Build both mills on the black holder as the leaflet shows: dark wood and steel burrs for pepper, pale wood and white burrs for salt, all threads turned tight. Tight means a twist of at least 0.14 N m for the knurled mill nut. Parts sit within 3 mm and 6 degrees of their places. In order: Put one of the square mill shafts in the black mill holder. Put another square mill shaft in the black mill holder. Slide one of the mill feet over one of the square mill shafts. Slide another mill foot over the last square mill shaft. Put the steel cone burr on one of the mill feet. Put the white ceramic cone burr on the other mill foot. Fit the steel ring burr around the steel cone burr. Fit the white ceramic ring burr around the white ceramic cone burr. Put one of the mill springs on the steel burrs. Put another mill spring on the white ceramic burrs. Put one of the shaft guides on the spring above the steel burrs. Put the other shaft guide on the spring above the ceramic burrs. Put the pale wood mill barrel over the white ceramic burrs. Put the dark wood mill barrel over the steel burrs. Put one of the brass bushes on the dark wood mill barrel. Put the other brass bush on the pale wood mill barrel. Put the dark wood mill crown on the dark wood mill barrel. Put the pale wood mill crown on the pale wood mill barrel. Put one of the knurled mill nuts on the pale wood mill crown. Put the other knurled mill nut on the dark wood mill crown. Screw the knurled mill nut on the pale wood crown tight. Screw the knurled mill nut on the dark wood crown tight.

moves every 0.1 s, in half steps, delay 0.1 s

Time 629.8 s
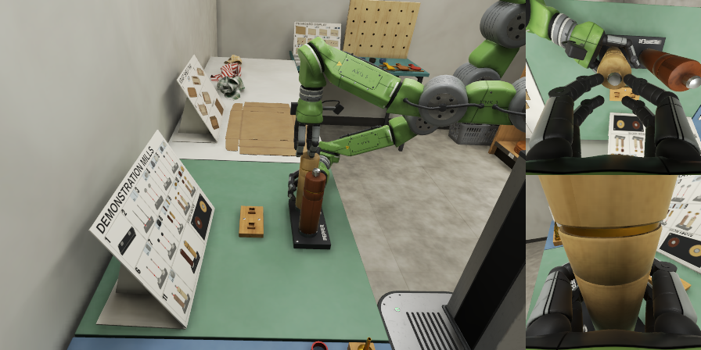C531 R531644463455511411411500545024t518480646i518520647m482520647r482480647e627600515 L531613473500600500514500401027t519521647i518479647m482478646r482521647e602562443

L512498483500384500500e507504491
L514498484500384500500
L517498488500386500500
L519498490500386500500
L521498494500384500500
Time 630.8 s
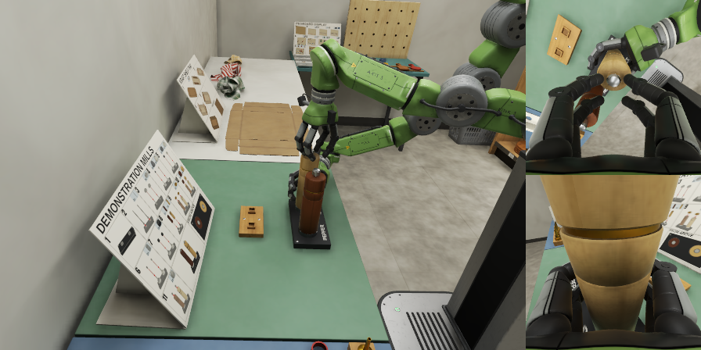C531 R531644463455511411411500545024t518480646i518520647m482520647r482480647e627600515 L539613470500600500578500562027t519521647i518479647m482478646r482521647e609561440

L511498513500384500500
L507496511500408500500t500495500i500505500m500505500r500495500
L505498506500454500500
Lt500495500i500505500r500495500
Lt500495500i500505500m500505500r500495500
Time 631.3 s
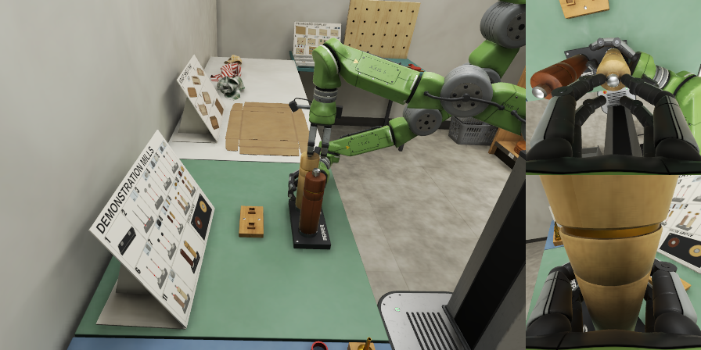C531 R531644463455511411411500545024t518480646i518520647m482520647r482480647e628600515 L540613473500600500517500599019t519517647i518482647m482482646r482517647e611556441

Lt499500500i500501500r500496500
Lt500497499i500506498m500504499r500496499
Lt500493497i500511496m500507497r500492497
L504498498t500490496i500514494m500510495r500490495
L504498496500512500500
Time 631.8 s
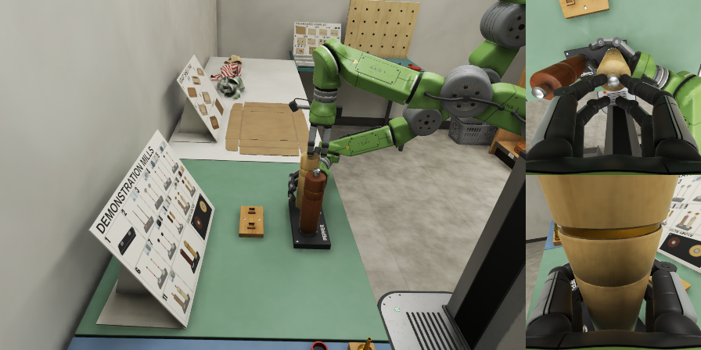C531 R531644463455511411411500545024t518480646i518520647m482520647r482480647e628600515 L540613473500600500517500598015t519515647i518484647m482490645r482509645e611556441

L501498492500534500500t500490497i500515495m500506498r500494498
Re496496500 L499498488500564500500e494520497
L496498484500596502500
L492500483500616502500
L488500485500622500500
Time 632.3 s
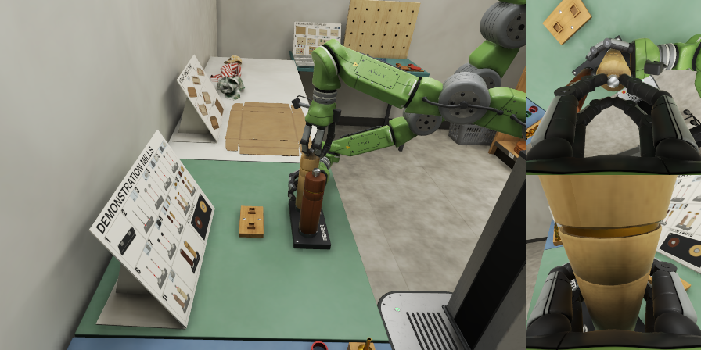C531 R531644463455511411411500545024t518480646i518520647m482520647r482480647e628600515 L540613471499600500566500575014t519515647i518484647m482493643r482506644e611560440

L485498490500624500500i500513495m500503499r500497499
L483498494500624500500t500491497r500498499
Re496496500 L484498498500622500500t500492497i500512495m500502499e478512504
L484498502500622502500r500499499
L487498505500622502500i500511496m500501499
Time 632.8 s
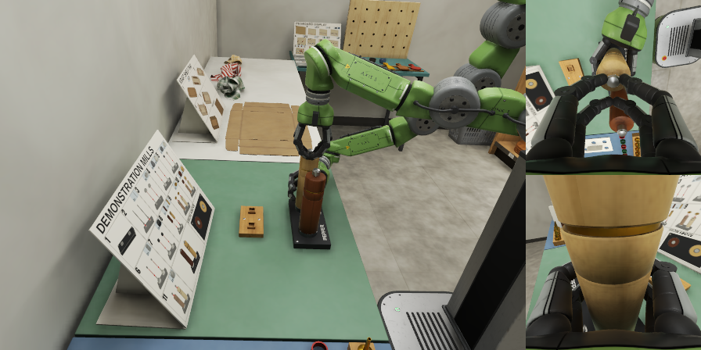C531 R531644463455511411411500545024t518480646i518520647m482520647r482480647e628600515 L535613469500600500597500474014t519515647i518485647m482493644r482506644e606562440

L489498509500622502500
L491498513500624502500
L494498517500624502500t499491496i500513495m500503499r500497499
L498498518500622502500m500504499r500496499
L502498518500622502500i500514494r500496498
